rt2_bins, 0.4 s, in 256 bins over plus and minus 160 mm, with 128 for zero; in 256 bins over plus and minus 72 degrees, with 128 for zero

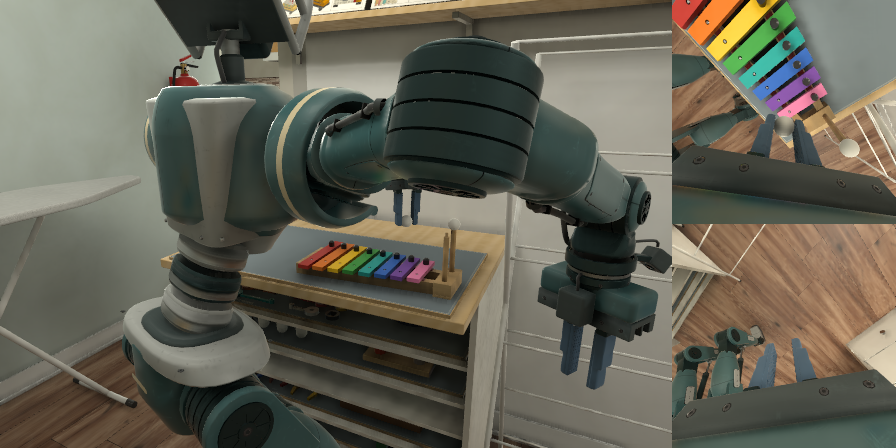R 189 -499 125, 0 0 -100, -21 -98 0, 23. L 417 -31 173, -1 0 -100, 87 -49 -1, 26. Base. Camera -348 -666 460, 63 72 -29, 75 -66 -2

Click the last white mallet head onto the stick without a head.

0 128 128 128 128 128 128 202 147 73 136 128 128 128 219 128 128 128
